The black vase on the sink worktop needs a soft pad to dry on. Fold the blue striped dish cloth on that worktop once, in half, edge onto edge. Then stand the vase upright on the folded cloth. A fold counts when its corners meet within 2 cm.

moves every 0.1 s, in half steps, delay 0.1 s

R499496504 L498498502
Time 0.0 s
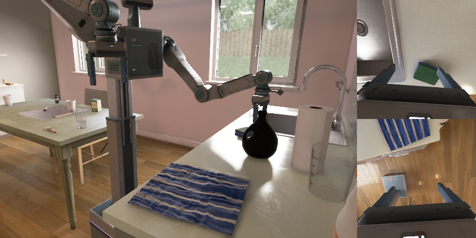C515 R443526450500600500437500422110e367432484 L605583550500600500437500422110e538557605

hold
R501498504500504500500
R505498505502508498500
R510500508501514496500
R514502512503520493500
R517504513504528491500
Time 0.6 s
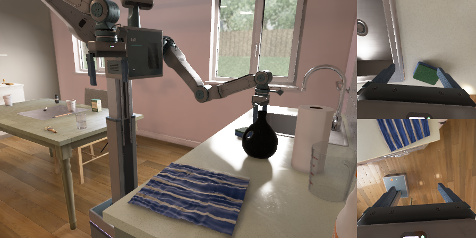C515 R443526450501600501434501425110e368431484 L605583550500600500437500422110e538557604

R521506514506534491500
R528506517508542488500
R532508519510548488500
R536508520514556485500
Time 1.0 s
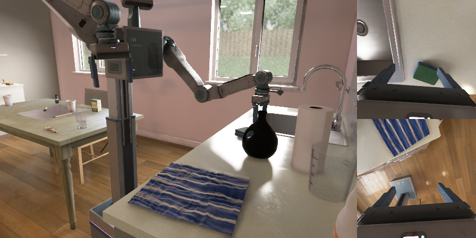C515 R447527452507600503421507439110e369431483 L605583550500600500437500422110e538557604

R540508521516564485500 L501498504
R544508520518570485500
R547508522521576484500
R551508521523582484500
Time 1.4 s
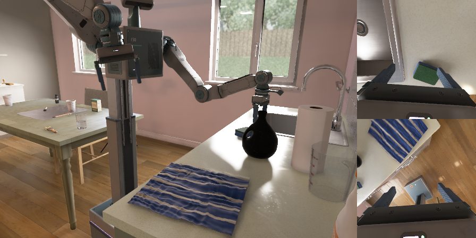C515 R453529454515599507408517466110e371431483 L605584550500600500437500422110e538557605

R552506519527586483500
R554506517532592484500
R555506514536598485500
R557506512540602485500
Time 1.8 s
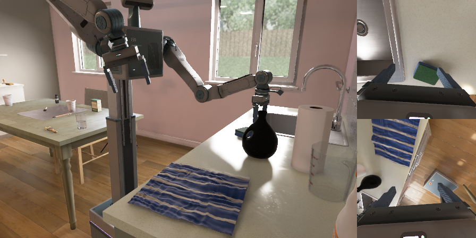C515 R461530457528595511404527513110e374431482 L605583550500600500437500422110e538557605

R557504510542606486500
R556504506546610485500
R555504500550614487500
R552504495554616486500
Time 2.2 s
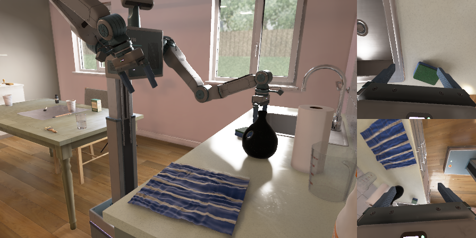C515 R470532458542590512430524567110e378430480 L605584550500600500437500422110e538557605

R549504489556618486500
R546506485558618485500
R541506482562618485500
R536508477564620484500
